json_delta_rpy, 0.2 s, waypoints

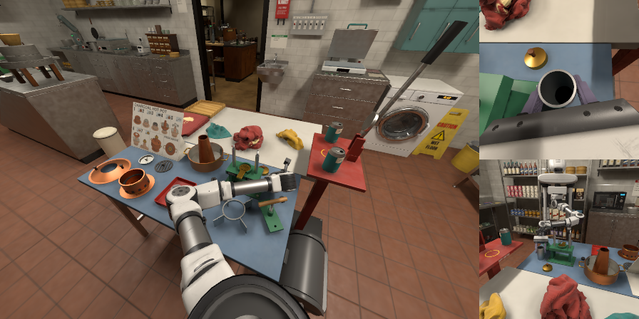R 819 -110 70, 71 1 -71, 1 -100 0, 55. Base. Head 7 41. Camera 254 10 675, 75 9 -66, 12 -99 0

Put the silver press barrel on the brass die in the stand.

{"arm": {"position": {"x": 0.0, "y": 0.0, "z": 20.0}, "rotation": {"roll": -0.1, "pitch": 0.1, "yaw": -0.3}, "grip": 0.39}, "head": {"pan": 0.6, "tilt": 0.1}}
